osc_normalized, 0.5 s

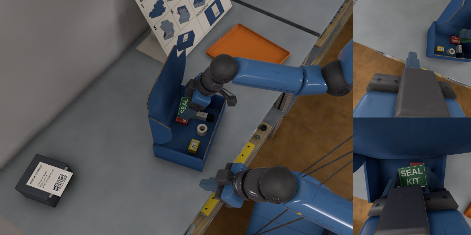R 558 -40 906, 44 9 -90, 20 -98 1, 68. L 408 208 962, 69 -3 -72, -2 -100 2, 0. Base. Camera 323 530 1818, 23 -48 -85, -92 -38 -4

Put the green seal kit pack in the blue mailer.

[0.051, 0.405, -0.396, -0.009, 0.063, -0.259, -0.34, 0.000, 0.000, 0.000, 0.000, 0.000, 0.000, 1.00, 0.000, 0.000, 0.000]
